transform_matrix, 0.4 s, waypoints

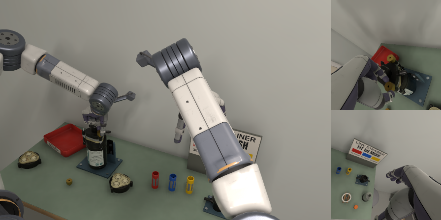R 513 -216 474, 0 0 -100, 100 0 0, 96, tips 15 -12 123, 21 106 124, 4 106 125, -13 107 122, -28 104 102. L 568 229 212, 0 0 -100, -31 -95 0, 11, tips 15 -28 124, 16 -64 125, 7 -45 63, -10 -43 56, -22 -42 51. Camera 13 -544 875, 66 55 -52, 67 -74 6
right matrix: -0.001 1.000 0.000 0.513 1.000 0.001 0.000 -0.216 0.000 0.000 -1.000 0.474; gripper: 0.096; thumb: 0.015 -0.012 0.123; index: 0.021 0.106 0.124; middle: 0.004 0.106 0.125; ring: -0.013 0.107 0.122; little: -0.028 0.104 0.102
left matrix: 0.952 -0.305 0.000 0.568 -0.305 -0.952 -0.002 0.229 0.001 0.002 -1.000 0.212; gripper: 0.011; thumb: 0.015 -0.028 0.124; index: 0.016 -0.064 0.125; middle: 0.007 -0.045 0.063; ring: -0.010 -0.043 0.056; little: -0.022 -0.042 0.051

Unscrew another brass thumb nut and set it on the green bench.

right matrix: -0.001 1.000 0.000 0.513 1.000 0.001 -0.001 -0.216 -0.001 0.000 -1.000 0.474
left matrix: 0.309 -0.951 -0.002 0.568 -0.951 -0.309 0.001 0.228 -0.001 0.001 -1.000 0.215; gripper: 0.010; index: 0.016 -0.063 0.125; middle: 0.007 -0.045 0.064; ring: -0.010 -0.042 0.057; little: -0.022 -0.042 0.052
